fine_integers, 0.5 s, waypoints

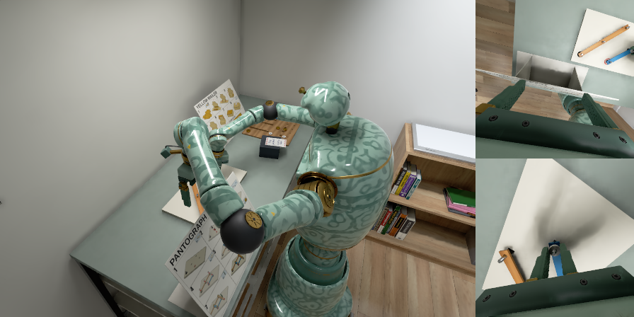R 575 -22 54, 8 7 -99, -71 -70 -11, 21. L 417 343 345, 0 0 -100, 0 -100 0, 110. Base. Camera 64 817 937, 33 -71 -63, -91 -42 1
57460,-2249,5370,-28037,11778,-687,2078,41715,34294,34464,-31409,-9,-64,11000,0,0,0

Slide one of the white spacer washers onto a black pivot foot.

57600,-2168,4825,-28930,12171,17,3578,41713,34285,34468,-31407,-8,-65,11000,-4,23,4
